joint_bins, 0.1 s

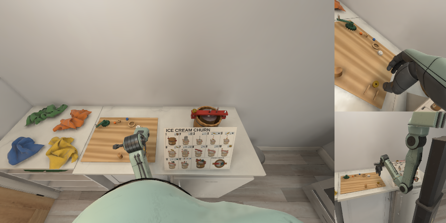R joints 3 -3 131 -14 -93 17, 512 -53 152, 0 0 -100, 90 -43 0, 42, tips 19 26 149, 31 87 150, 8 87 150, -13 48 80. Torso joints 804. Base. Head -25 49. Camera 101 -34 872, 60 -28 -75, -43 -90 0

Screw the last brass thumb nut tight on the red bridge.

128 129 129 128 126 127 94 128 128 128 128 128 128 128 128 128 128 128 128 120 128 128 128 128 128
